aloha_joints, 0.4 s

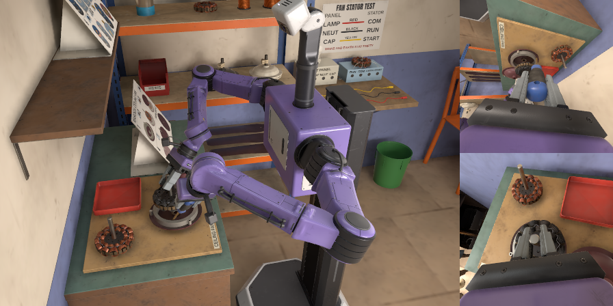R joints 98 38 76 121 30 74 54, 515 -27 157, 62 25 -75, 38 -93 1, 19. L joints 111 81 87 118 92 85 108, 465 238 288, 25 -53 -81, 97 14 21, 33. Torso joints 731. Base. Camera 510 1072 988, -17 -82 -55, -98 21 -1
[1.935, 1.407, 1.516, 2.062, 1.614, 1.478, 1.890, 0.35, 1.717, 0.662, 1.328, 2.120, 0.519, 1.288, 0.939, 0.20, 0.731, 0.000, 0.000, 0.000]

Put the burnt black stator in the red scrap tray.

[1.936, 1.415, 1.517, 2.068, 1.614, 1.478, 1.889, 0.00, 1.710, 0.719, 1.338, 1.929, 0.618, 1.190, 0.834, 0.00, 0.732, 0.000, 0.000, 0.000]
